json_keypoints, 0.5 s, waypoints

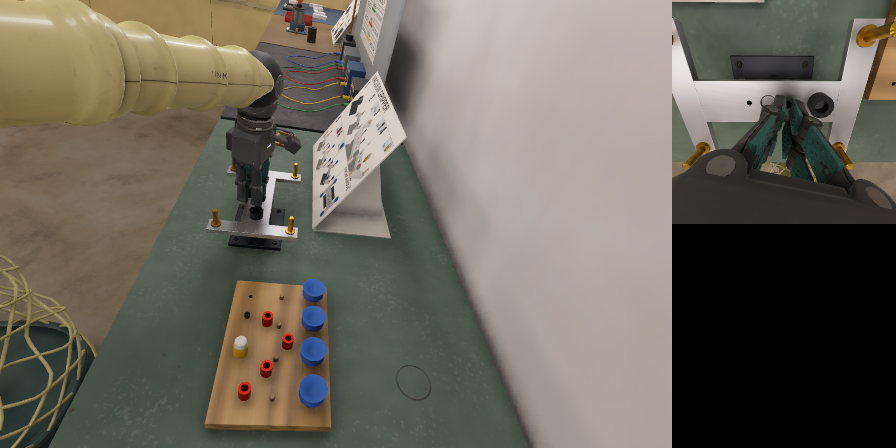R 745 24 957, -2 0 -100, -37 -93 1, 8. Camera 762 -584 1390, 21 75 -62, 98 -13 17
{"arm": {"points": [746.7, 24.1, 1077.0, 749.8, 36.7, 956.9, 739.6, 11.0, 957.1]}}

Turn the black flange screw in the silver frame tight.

{"arm": {"points": [757.7, 34.4, 1077.0, 766.1, 36.3, 956.9, 746.4, 32.7, 957.2]}}
